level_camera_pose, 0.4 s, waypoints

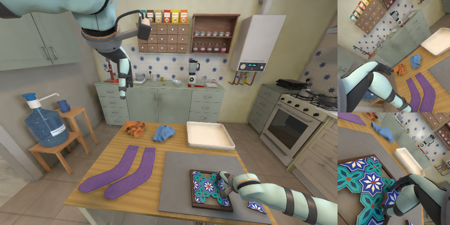R 265 571 307, 0 100 0, 1 0 100, 46, tips 13 11 104, 18 70 105, 3 70 105. L -114 96 302, 0 100 0, 13 0 -99, 81, tips 13 10 103, 18 -89 104, 3 -90 105. Base. Camera 622, 1 48 88, 100 -2 0
R566643327500600500501500600046t500500500i500500500m500500500 L471524326500600500513500401081t500500500i500500500m500500500 B500500500

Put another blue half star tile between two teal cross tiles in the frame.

R567644327500600500501500600032t501517498i499489499m500494499
